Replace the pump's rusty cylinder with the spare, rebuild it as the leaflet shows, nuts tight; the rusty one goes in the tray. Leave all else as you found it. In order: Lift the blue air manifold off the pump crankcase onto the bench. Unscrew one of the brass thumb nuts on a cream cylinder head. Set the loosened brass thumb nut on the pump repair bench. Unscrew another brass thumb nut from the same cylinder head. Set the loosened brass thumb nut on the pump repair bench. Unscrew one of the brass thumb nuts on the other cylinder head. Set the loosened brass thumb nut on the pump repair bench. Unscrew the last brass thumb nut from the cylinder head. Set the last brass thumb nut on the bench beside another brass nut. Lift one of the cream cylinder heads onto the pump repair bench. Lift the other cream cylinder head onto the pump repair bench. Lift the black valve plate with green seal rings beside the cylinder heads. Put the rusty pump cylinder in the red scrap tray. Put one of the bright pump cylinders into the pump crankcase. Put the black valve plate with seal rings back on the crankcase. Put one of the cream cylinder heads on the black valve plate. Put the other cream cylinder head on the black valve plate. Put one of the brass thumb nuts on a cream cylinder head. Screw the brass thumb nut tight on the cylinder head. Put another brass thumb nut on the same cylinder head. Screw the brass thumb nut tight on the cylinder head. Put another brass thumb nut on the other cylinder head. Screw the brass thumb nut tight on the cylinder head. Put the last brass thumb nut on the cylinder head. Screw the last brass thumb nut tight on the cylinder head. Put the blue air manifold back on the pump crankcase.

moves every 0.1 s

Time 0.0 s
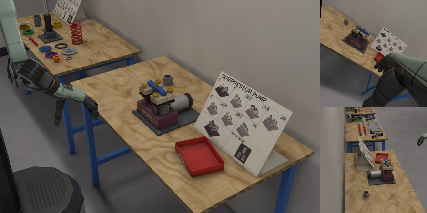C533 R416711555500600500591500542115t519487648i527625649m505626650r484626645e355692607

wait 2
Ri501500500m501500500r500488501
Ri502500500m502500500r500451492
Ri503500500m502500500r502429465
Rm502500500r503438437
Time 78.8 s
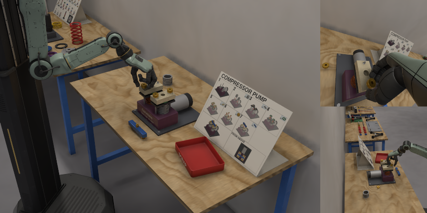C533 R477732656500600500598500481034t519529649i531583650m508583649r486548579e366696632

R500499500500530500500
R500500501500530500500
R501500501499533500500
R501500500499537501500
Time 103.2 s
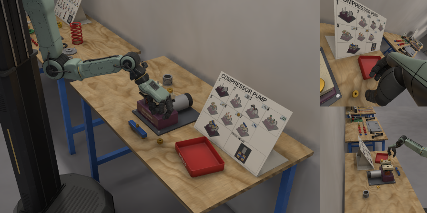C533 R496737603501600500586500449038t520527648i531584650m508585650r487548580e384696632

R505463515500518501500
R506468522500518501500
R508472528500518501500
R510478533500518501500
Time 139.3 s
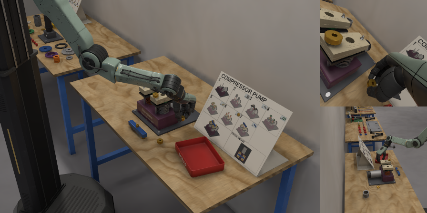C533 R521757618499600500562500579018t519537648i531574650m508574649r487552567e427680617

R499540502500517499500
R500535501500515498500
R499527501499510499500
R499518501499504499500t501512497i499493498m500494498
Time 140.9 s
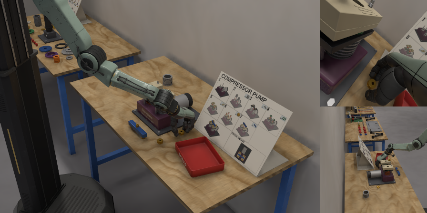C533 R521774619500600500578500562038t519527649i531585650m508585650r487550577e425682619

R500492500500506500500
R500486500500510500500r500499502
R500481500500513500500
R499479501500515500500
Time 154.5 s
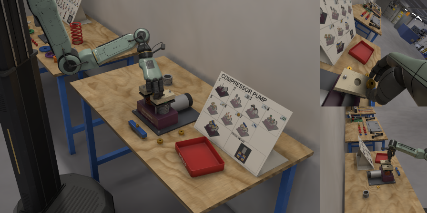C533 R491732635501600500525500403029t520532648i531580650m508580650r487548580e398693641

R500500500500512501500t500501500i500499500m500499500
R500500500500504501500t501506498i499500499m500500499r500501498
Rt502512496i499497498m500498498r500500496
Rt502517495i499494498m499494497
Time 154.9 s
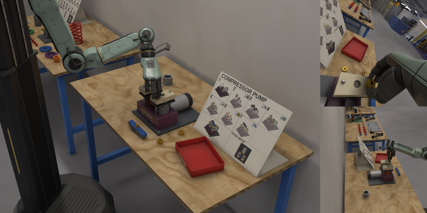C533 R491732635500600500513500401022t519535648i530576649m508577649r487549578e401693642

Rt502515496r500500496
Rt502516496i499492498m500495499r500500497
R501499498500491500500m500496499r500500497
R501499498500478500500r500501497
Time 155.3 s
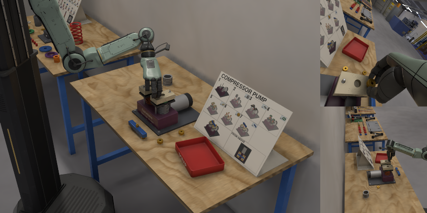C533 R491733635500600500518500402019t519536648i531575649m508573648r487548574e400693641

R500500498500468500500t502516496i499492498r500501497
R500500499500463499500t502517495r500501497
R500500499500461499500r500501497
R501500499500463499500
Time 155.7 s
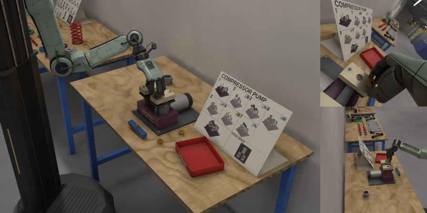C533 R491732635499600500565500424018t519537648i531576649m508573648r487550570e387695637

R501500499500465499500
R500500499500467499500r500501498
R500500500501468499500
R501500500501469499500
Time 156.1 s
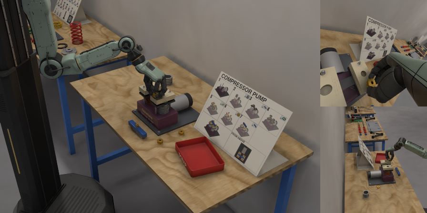C533 R491732635500600500594500465018t519537648i531576649m508573648r487551567e378696635

R501500500500470499500
R500499500500470500500
R500500500500470500500
R500500500500471500500
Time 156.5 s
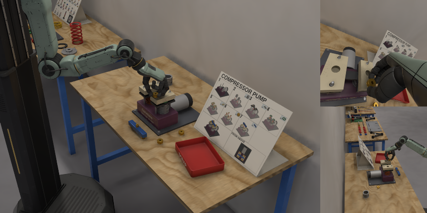C533 R491732635500600500599500511018t519538648i531576649m508574648r487551567e378696634

R500500500501471500500
R500500501501470500500
R500500501500467500500
R500500501500465500500
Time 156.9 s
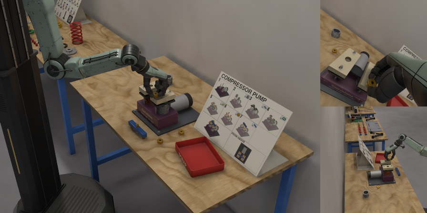C533 R491732635501600500584499555018t518538648i531576649m508574648r487551567e387695632

R500500501500463501500
R499500501500460501500t504515496i498491497m500495498r500501500
R499500501500458501500
R499500501500461501500
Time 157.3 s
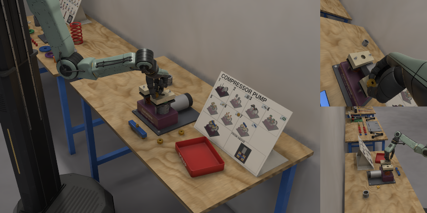C533 R491732635501600500538500593018t518537648i530575649m508574648r487552567e403692627

R499499501500467501500t503511497i499493498m500496499
R498499500500480501500t501504499i500498500m500499500
Rt499500500i500501500m500501500
R498500500499511500500
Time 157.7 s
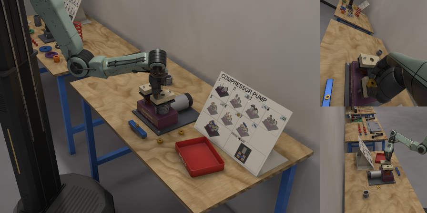C533 R491732635500600501506499600020t518536648i530576650m507574648r487552567e412689625

R498500500499527500500t500500499i500501500m500501500
R499500500500538500500t501500500i500501500m500501500
R499500500500543500500t501497500i500504500m500503500
R500500500500543500500t501496500m500504500
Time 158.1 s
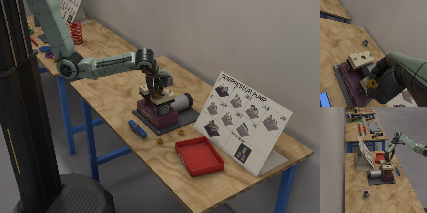C533 R491732635499600500553500585024t517535648i530578649m507578649r487552567e399693628

R501500500500541499500t501497500m500503499
R501500499499539499500t500499500
R500499499499536499500t501499500i500501500m500501500r500498505
R500499499499533498500i500501500m500501501r500496508
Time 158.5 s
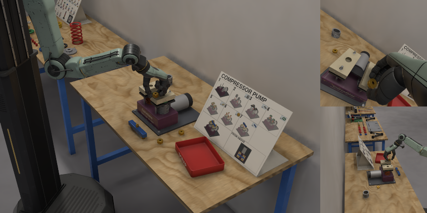C533 R491733635498600500591501542030t518532648i530581649m507581648r487551568e384696633

R501499499499532498500t501498501i500502501m501502502r500497509
R501498500500532499500r500499507
R501498500500531499500t501499501r500500505
R500499499499530499500
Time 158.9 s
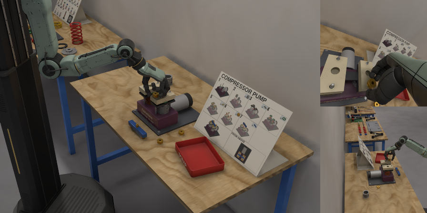C533 R491732635499600501600501496034t519530649i530583650m508583650r487548578e378696634

R500499500499530499500
R501499500499530499500
R501499500499530499500
R501499500499531500500
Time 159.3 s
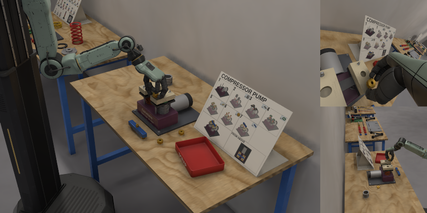C533 R491732635500600500588500452034t519530649i530583650m508583650r487548579e379696635

R501500500500532500500
R501500500500535500500
R500500500500538501500
R500499501500537501500t500504500i500495500m500496500
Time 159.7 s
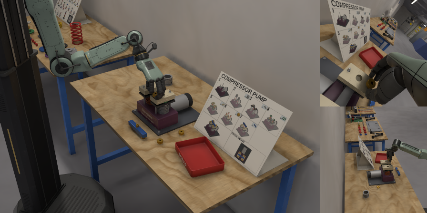C533 R491732635501600501551500414034t519530649i530583650m508583650r487548579e390695638

R501499501499534501500t500506500i500493500m500493500
R501499500499526501500m500490500
R501499500500514501500t500505500i500493500m500495500
R500500499500498501500t501501500i500498500m500499500
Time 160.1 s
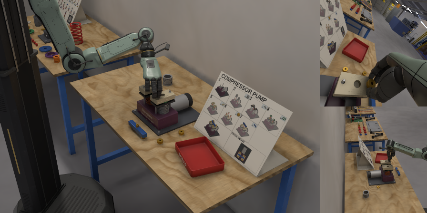C533 R491732635501600500514500401022t518534649i530576651m509575650r487548579e401693642

R500500499500481500500t502508498i500496498m499498498r500500499
R500500499500469500500t502515495i499494497m499495497r500500496
R499500500500463500500t501515495i499493497
R499500500500461500500t500517495i499492498m500495498r500500496
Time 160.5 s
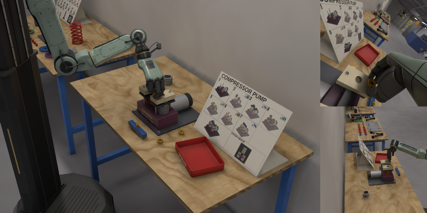C533 R491732635500600500552500415019t521536648i531575650m508573649r487548576e391695638

R500499499500463499500t500517495i499490497m500494498r500500497
R500499499501465499500r500500497
R500499499501467499500r500501497
R500499499500468499500t499517495i498490497r500501497
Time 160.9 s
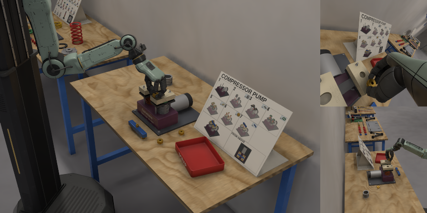C533 R491732635500600500588500453018t521537648i531575650m508573649r487549572e380696635

R500499500500469499500
R500499500500470499500r500501497
R500499499501470500500
R500499499501470500500
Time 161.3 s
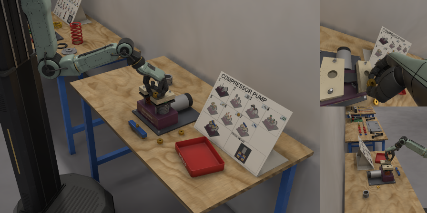C533 R491732635500600500600500497018t520537648i531575650m508574649r487550569e378696634

R500499500500470500500m500493497r500501498
R499499500500470500500
R499499500501469500500
R499500500501467500500
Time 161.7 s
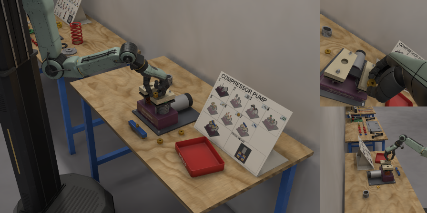C533 R491732635500600500590500543018t519537648i531575650m508574649r487551567e384696633

R499499500500466500500
R499499500500464501500
R500500500500460501500
R499499500500457501500
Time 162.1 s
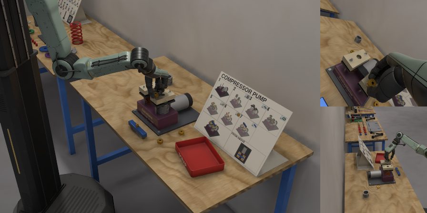C533 R491732635501600500554500584018t519537648i531575650m508574649r487551567e398693628

R499499500500461501500
R499499500500467501500t501513496i499492498m500494498r500501500
R499499500500479501500t500505499i500497499m500498499r500501500
Rt501500500i500501500m500501500r500499500
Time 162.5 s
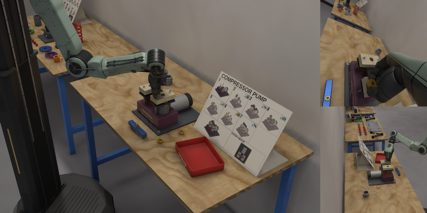C533 R491732635500600500508500600019t518537648i531574650m508574649r487552567e412689625

R499499500500509500500t501500500r500499500
R499500500500525500500t500500499i500501500m500501500
R499500500500536500500t500500499i500501500m500501500
R499500500500543500500t500498500i500503500m500502500
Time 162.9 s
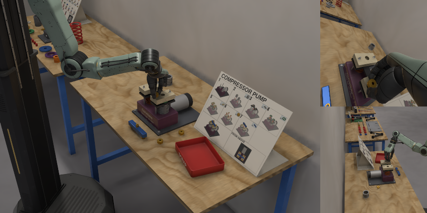C533 R491732635499600500537500593023t518535648i531576650m508577649r487551567e404692627

R500500500500544499500t501495500i500507500m500505500r500499503
R500499499500541499500t501495501i500506500m500506500r500499506
R500499499499538499500r500499506
R501499500499536499500m500502500r500499507
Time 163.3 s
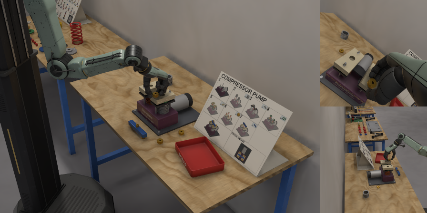C533 R491732635499600500584501554034t519530649i531582650m508583650r487550572e387695632

R501499500500533498500r500499506
R501499500500532498500r500499506
R500499500500531499500
R500499500499530499500
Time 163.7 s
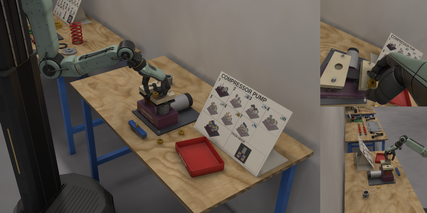C533 R491732635499600501600501509034t519530649i531583650m508583649r487548579e379696634

R500499500499530499500
R501499500500530499500
R501499500500530499500
R501499500499530500500
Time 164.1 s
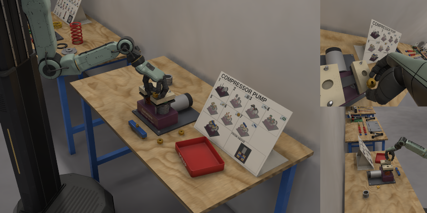C533 R491732635500600501593500463034t519530649i531583650m508583649r487548580e378696635

R501499501499531500500
R501500501500532500500
R500500500500535500500
R500500500500538501500
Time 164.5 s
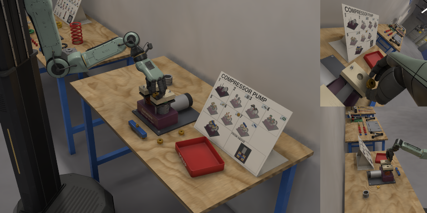C533 R491732635501600501564500423034t519530649i531583650m508583649r487548580e386695637

R501500500500537501500t500504500i500497500m500498500
R501500500500534501500t500507500i500494500m500494500
R500500500499527501500t500510500i500491500m500491500
R500499501500515501500t501500500i500495500m500491500
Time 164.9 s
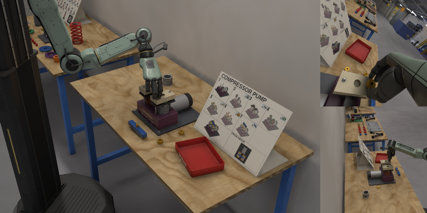C533 R491732635501600500518500402025t518534649i531577650m508578650r487548580e399693641

R500499500500506501500i500495500m500496500
Rt502504499i499498500m501500500
Rt501513497i499496499m500498499r500500498
Rt501518496i499494498m500496498r500500496
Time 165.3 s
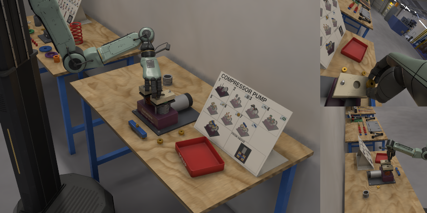C533 R491732635501600500513500401021t519534649i531574650m508574649r487548579e401693642

Rt501514497m500497498
R500500499500494500500t501516496i499493497m500496498r500500496
R500500499500481500500t502517495i498491497m500495498r500500497
R500500499500470500500t502518495m499494498r500500497
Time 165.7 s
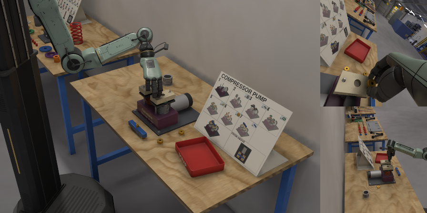C533 R491732635500600500526500403019t519536649i531574650m508574649r487548574e398693641

R500500499500463500500t503519494i498491497r500501497
R500500499500461500500r500501497
R500500499500463499500i499490497r500501497
R500500499501465499500r500501497
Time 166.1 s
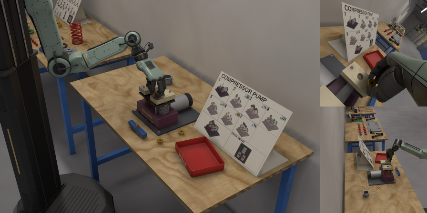C533 R491732635499600500573500432018t519537648i531575650m507573649r487549571e384696636

R500500499501467499500
R500500499500468499500
R500500500500469499500r500502498
R500500500500470499500
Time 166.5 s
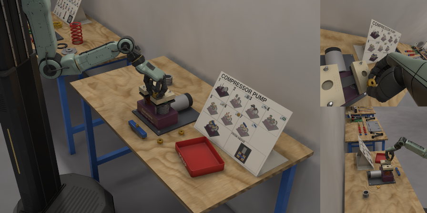C533 R491732635500600500597500474018t519537648i532575650m507573649r487551568e377696635

R500500500500470500500
R500500500501470500500
R500500500501471500500
R500500500500471500500
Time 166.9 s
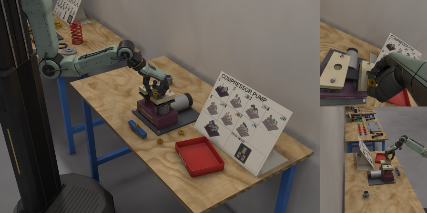C533 R491732635500600500598500519018t519537648i532575650m507573649r487552567e379696634

R500500500500470500500
R500500500500467500500
R499500501500465500500
R499500501500464501500
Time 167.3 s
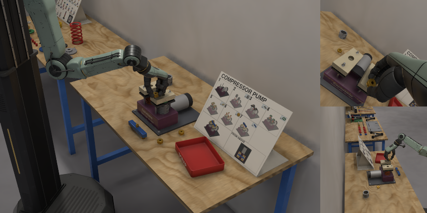C533 R491732635501600500577499564018t518538648i532575650m507574649r487552567e389695631

R499500500500461501500
R499500500500457501500m500493497
R499500501500460501500
R499500500500466501500t503515496i498491497m500494497
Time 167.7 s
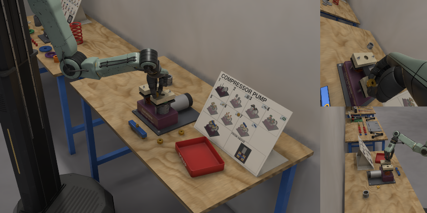C533 R491732635501600500526500596017t518537648i531574650m507573649r487552567e406691626

R499499500500478501500t501506499i499496499m500498499
R498499501500491501500t501500500i500501500m500501500
R498500500500508500500t501500500
R498500500499524500500t501500499i500502500m500501500
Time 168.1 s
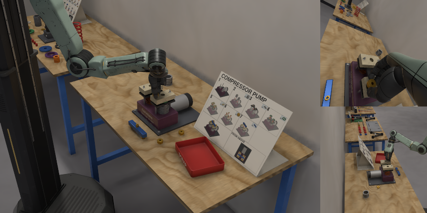C533 R491732635500600501511499599021t517535649i531575650m507575649r487552567e411689625

R499500500499535500500m500501500
R500500500500542500500t500498500i500503500m500502500
R500500500500544500500t501494500i500506500m500506500r500499502
R500500499500541499500t501493500m500506500r500497507
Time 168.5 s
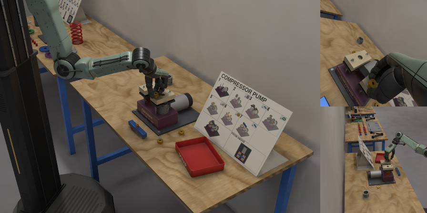C533 R491732635499600500564501577026t518533648i531579650m507579649r487552567e395694629

R501499499499539498500t501496500m501506500r500497509
R501499499499537499500m501502500r500497508
R500499500500534499500r500499506
R501498500500532498500
